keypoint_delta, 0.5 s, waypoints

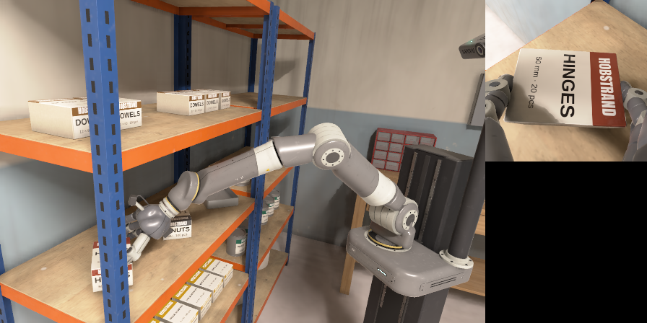R -323 514 762, -72 63 -29, -38 0 93, 131, tips 0 -77 177, 30 106 171, 0 77 179, -30 106 171. Camera 592, 2 29 96, 100 -6 0

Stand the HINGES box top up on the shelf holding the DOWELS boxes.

R570441478466500535515498519t500530503i500493504m500449499r500492505
